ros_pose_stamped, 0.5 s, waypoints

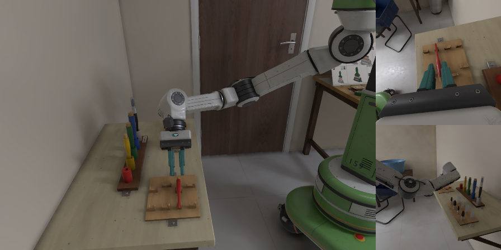R 937 -53 72, 28 62 -74, 91 -41 0, 19. Camera 1158 489 526, -39 -80 -46, -89 46 -4
pose: {position: {x: 0.9365, y: -0.0533, z: 0.0716}, orientation: {x: -0.783, y: -0.505, z: -0.306, w: 0.196}}
gripper: {position: 0.0192}

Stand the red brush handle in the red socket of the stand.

pose: {position: {x: 0.9358, y: -0.0511, z: 0.0432}, orientation: {x: -0.783, y: -0.506, z: -0.306, w: 0.196}}
